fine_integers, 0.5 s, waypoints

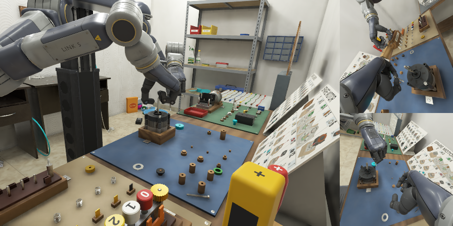R 463 -151 178, -27 14 -95, 52 85 -2, 10, tips 18 29 107, 18 65 108, 7 44 74, -10 41 65, -22 39 59. L 410 17 141, 19 -10 -98, -46 87 -17, 0, tips 17 -37 106, 19 -52 108, 6 -44 68, -10 -41 61, -21 -40 55. Base. Camera 764 -585 332, -49 82 -32, 85 53 6
46337,-15147,17830,-7747,-27245,-894,1034,1778,2908,10652,1781,6503,10766,658,4379,7390,-964,4062,6550,-2153,3893,5918,40955,1659,14098,-7264,28839,-2081,0,1725,-3712,10612,1939,-5211,10761,640,-4393,6815,-977,-4094,6105,-2137,-4021,5518,0,0,0

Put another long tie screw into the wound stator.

41051,-16740,16043,-9381,-29592,-82,996,1774,2833,10673,1849,6430,10748,658,4368,7341,-965,4049,6531,-2118,3899,5861,40534,1795,13245,-7546,29428,-1570,49,1818,-3820,10515,1988,-5062,10675,634,-4391,6875,-992,-4036,6161,-2103,-4020,5516,13,8,0
